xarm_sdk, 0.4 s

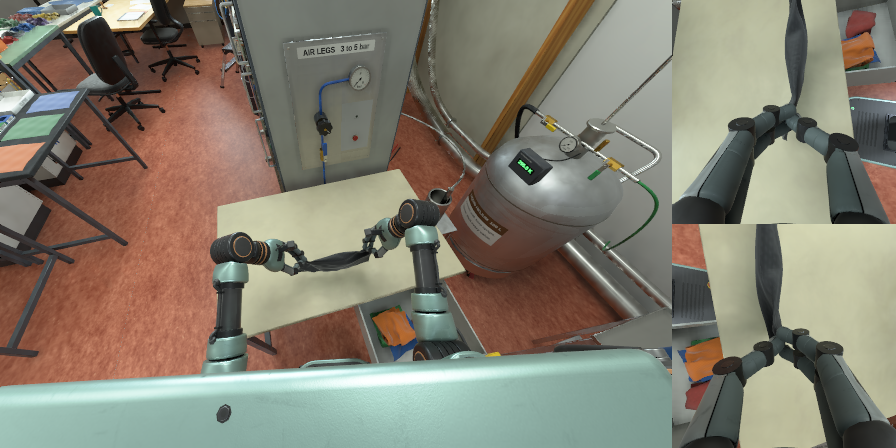R 484 -128 959, 17 37 -91, 96 15 24, 0, tips 0 -8 145, 12 0 147, -12 1 147. L 449 91 960, 27 -54 -80, -96 -15 -22, 0, tips 0 11 145, 12 5 145, -12 0 147. Base. Head -3 55. Camera 125 -4 1606, 57 -3 -82, -5 -100 0
right.set_servo_cartesian([484.0, -128.3, 959.1, 165.2, -19.2, 103.9])
right.set_gripper_position(0)
right.move_thumb(0.0, -8.5, 145.2)
right.move_index(11.5, 0.1, 146.9)
right.move_middle(-11.5, 0.6, 146.6)
left.set_servo_cartesian([449.2, 90.8, 960.4, -164.5, -33.8, -89.8])
left.set_gripper_position(0)
left.move_thumb(0.0, 10.9, 145.2)
left.move_index(11.5, 4.8, 144.8)
left.move_middle(-11.5, -0.3, 146.6)
base.move(0.0, 0.0, 0.0)
head.move(-2.9, 55.0)

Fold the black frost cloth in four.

right.set_servo_cartesian([484.0, -128.4, 959.2, 165.3, -19.3, 103.8])
right.move_thumb(0.0, 3.5, 139.5)
right.move_index(11.5, -9.4, 142.1)
right.move_middle(-11.5, -8.9, 141.9)
left.set_servo_cartesian([449.3, 90.8, 960.4, -164.5, -33.8, -89.8])
left.move_thumb(0.0, 0.7, 141.0)
left.move_index(11.5, 8.8, 142.8)
left.move_middle(-11.5, 8.7, 142.4)
base.move(0.0, -0.1, 0.0)
head.move(-3.0, 55.0)
